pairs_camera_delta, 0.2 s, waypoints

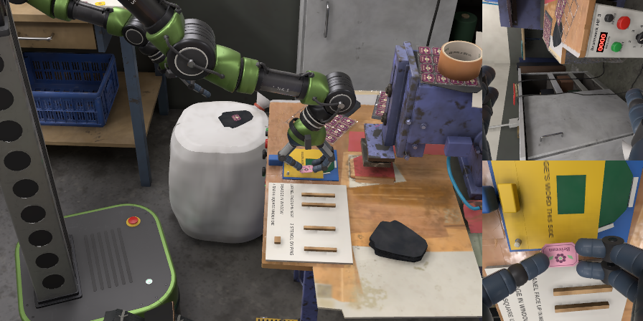R 163 21 1634, 7 75 65, 100 -6 -5, 23, tips 0 -21 129, 12 19 131, -12 20 131. L -79 -244 1846, 95 26 17, -30 72 63, 126, tips 0 75 145, 12 -74 147, -12 -74 147. Base. Camera 1110, -1 -76 -65

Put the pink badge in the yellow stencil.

R: position x=+9 y=-19 z=+24 rotation rx=-2.7 ry=-38.9 rz=-30.3 grip=-15 thumb thumb_x=+0 thumb_y=+3 thumb_z=-2 index index_x=+0 index_y=-2 index_z=-1 middle middle_x=+0 middle_y=-3 middle_z=-1 | L: position x=+0 y=+0 z=+0 rotation rx=-0.2 ry=-0.5 rz=+0.3 thumb thumb_x=+0 thumb_y=+0 thumb_z=+0 index index_x=+0 index_y=+0 index_z=+0 middle middle_x=+0 middle_y=+0 middle_z=+0 | base forward=+1 left=+0 turn_left=+0.0
